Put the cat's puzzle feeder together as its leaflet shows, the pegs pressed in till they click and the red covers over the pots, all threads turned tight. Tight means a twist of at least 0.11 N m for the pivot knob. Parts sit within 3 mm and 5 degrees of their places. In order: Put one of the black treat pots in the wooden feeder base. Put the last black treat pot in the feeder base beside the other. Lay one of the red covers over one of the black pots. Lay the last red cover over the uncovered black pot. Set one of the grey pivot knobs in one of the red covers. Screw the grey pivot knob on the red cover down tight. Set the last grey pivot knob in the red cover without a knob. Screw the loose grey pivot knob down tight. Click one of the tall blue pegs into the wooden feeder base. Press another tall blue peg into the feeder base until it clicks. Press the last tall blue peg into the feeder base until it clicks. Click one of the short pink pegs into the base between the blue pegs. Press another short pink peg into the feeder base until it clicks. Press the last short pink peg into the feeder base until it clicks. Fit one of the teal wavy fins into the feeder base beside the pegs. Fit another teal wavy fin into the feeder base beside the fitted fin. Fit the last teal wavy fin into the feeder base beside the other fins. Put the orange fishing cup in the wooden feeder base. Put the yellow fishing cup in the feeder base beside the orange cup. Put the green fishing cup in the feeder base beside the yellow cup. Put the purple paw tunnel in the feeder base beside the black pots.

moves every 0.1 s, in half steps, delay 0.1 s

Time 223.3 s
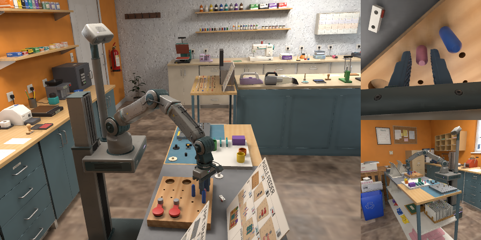C520 R522688530500600500431500427027e469594590

R534436547
R547460570
R550484586
R537498598
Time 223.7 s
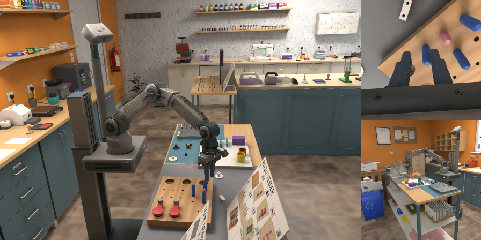C520 R532677544500600500432500427027e471588600

R523500604
R513500607
R509500608
R504500609
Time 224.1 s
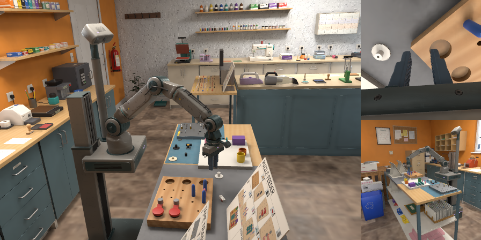C520 R536677564500600500431500427027e471582610

R501500608
R500500607
R497500606
R497498606
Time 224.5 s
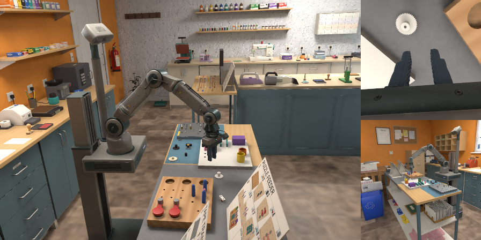C520 R536677590500600500431500427027e468574625

R499498608500500500504
R499500608
R497500606
R497500606
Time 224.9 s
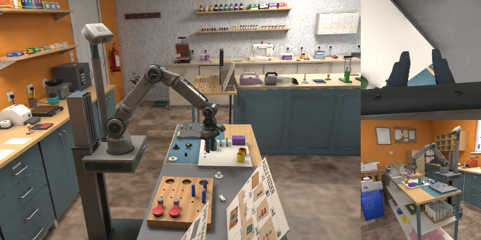C520 R536677614500600500431500427031e466570636

R500500607
R499500608
R497500606
R497500606
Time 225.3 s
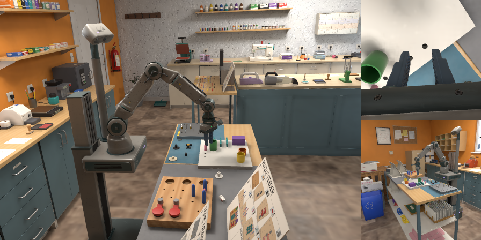C520 R536677635500600500431500427031e464569644

R497500606
R499500608
R500500607
R499504605
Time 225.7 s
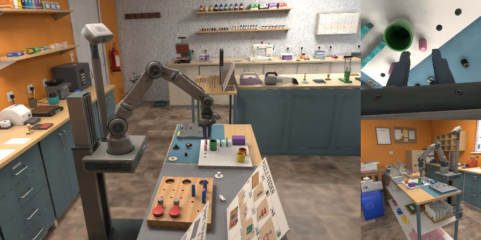C520 R536677658500600500431500427031e463569654

R498508598
R498516575
R500522548
R500516523
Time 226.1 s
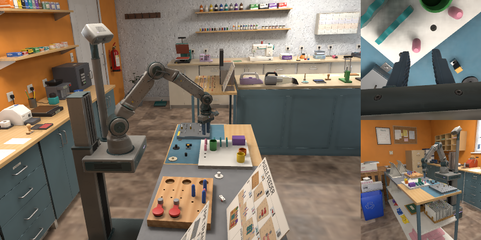C520 R536680677499600500431500427031e464572663

R501506507
hold
hold
hold
R498518501
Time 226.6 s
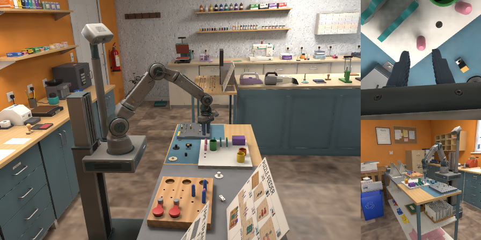C520 R537681679500600500431500427031e465573665

R497538502
R498548501
R500546500
R500542500
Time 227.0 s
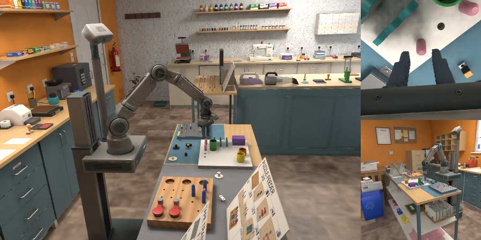C520 R536688679499600500431500427031e467576666

R500534500
R500520500
hold
hold
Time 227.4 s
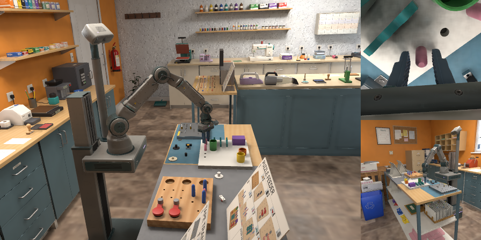C520 R536695679500600500431500427031e470579667

R500500500499500498479
hold
hold
hold
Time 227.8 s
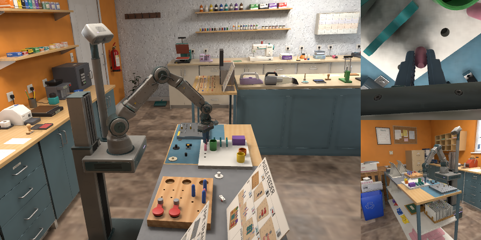C520 R536695679500600500431500427016e470579667

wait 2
R499470498500500500490
R499440498
R497414492
R498406481
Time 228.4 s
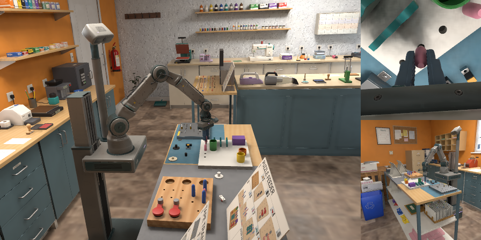C520 R536687679500600500431500427016e465574665

R493416452
R486440422
R484468403
R484488396501498502500
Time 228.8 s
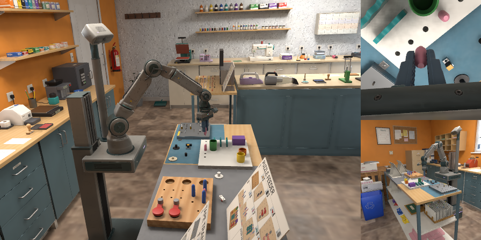C520 R534671667501600500431500427016e458566657

R483498394
R481500392
R481500392
R481500392
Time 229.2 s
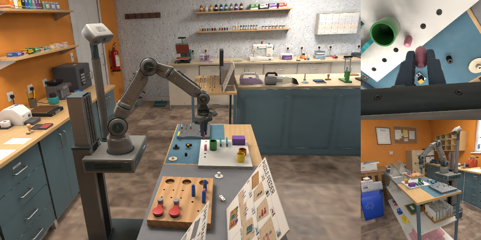C520 R530670643500600501432501427016e455563647

R481500392
R481500392
R483500394
R484500393
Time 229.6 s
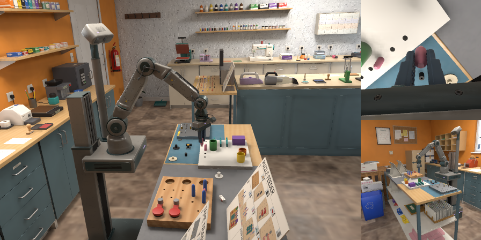C520 R526670623500600501432501427016e454562640

R483500391
R481500392
R483500394498498501500
R484500393
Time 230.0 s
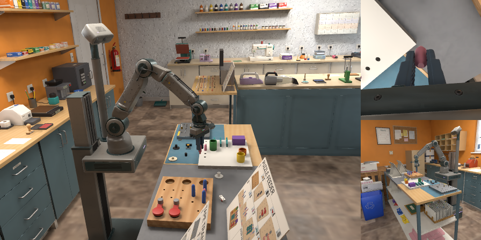C520 R522670599500600500432500427016e455563631

R484500393500500500500
R481500392
R481498392
R483500394
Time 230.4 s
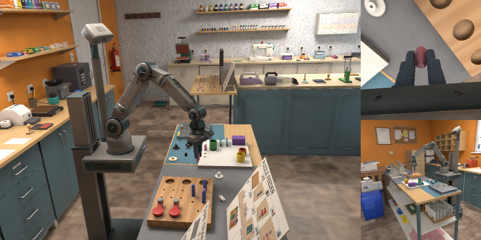C520 R517670573500600500432500426016e457567618

R483506394
R484516396e519532450
R485540410
R488562430500498500500
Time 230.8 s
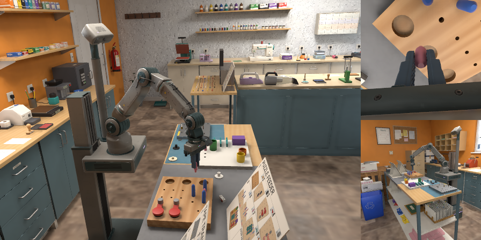C520 R513673550500600500432500426016e461574606

R495568461
R499558486
R499534498
hold
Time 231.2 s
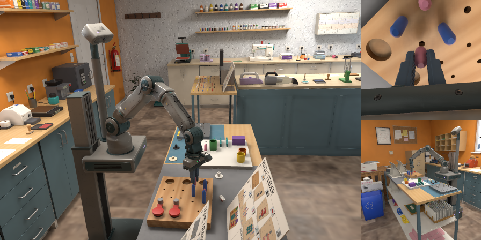C520 R511686543500600501433500426016e464580600

hold
hold
hold
R500502500
R500506497
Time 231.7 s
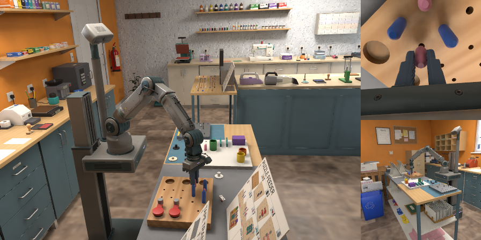C520 R511687543500600500433500426016e464580600

R500510497
R500510500
R498510501
R500512500
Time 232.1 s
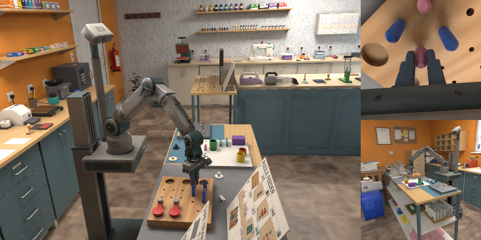C520 R511688542500600500433500426016e465581600

R500512500
R500514500
R500516500
R500516500
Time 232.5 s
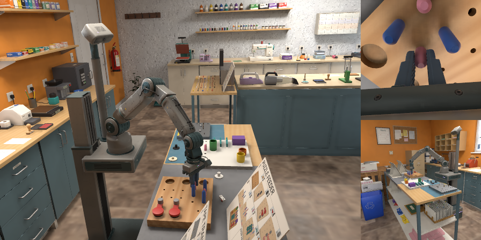C520 R511690542500600500433500426016e465582599

R500518500
R502522499
R502524499
R502500499
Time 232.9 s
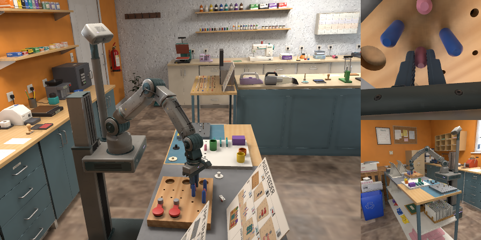C520 R511692542500600500433500426016e466583598

hold
hold
hold
hold
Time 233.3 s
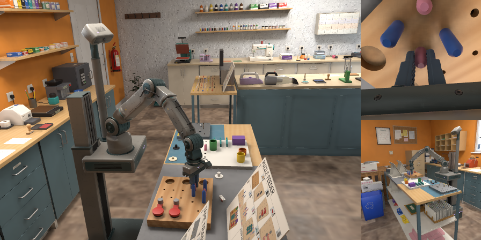C520 R511692542500600501433500426016e466583599

hold
R500502500499500498511
hold
R500496500
R500474500
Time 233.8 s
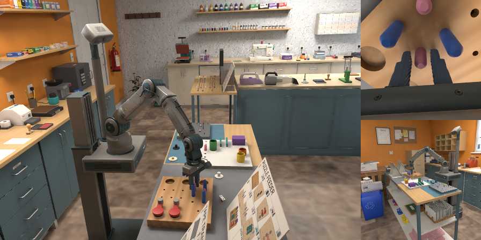C520 R511692542500600500433500426027e465583599

R501448504
R505436529500498500500
R511440560500496500500
R514460586498492501500
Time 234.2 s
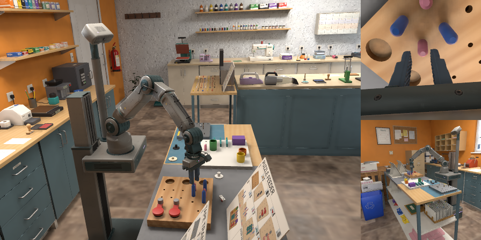C520 R512681546501600500434500425027e462575605

R517482599500490500500
R518496603501492502500
R519500605501492502500
R520500606500490500500
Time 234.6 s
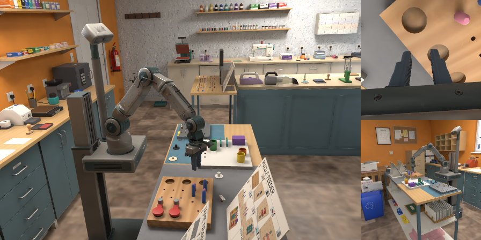C520 R516677565500600500438500422027e460570614

R517498606500490500500
R518500603500490500500
R518500603501492502505
R519500605500492500500
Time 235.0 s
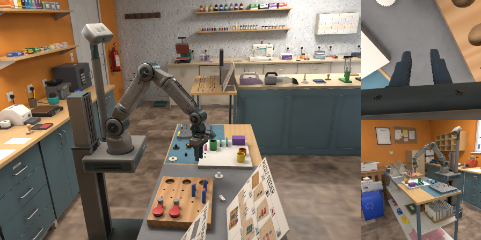C520 R520677588500600500444500417027e459566625

R519500605500490500500
R517500606500490500500
R519500605500492500500
R518500603502492499500
